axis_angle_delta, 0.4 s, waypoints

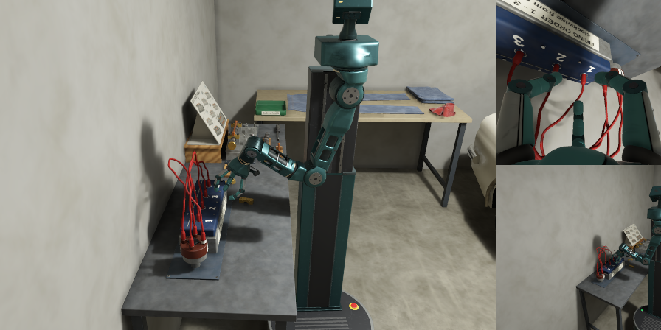R 64 -451 228, 15 -52 -84, 98 -4 20, 59, tips 0 -38 152, 33 19 152, -33 19 152. Base. Camera 1525 -385 1069, -90 2 -44, 2 100 -1

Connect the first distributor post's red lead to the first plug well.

position: -1.6 2.4 1.3; rotation: 0.04 0.62 0.78 22.5; gripper: 5.9; thumb: 0.0 0.1 0.0; index: 0.0 0.0 0.0; middle: 0.0 0.0 0.0
base: 0.0 0.0 0.0
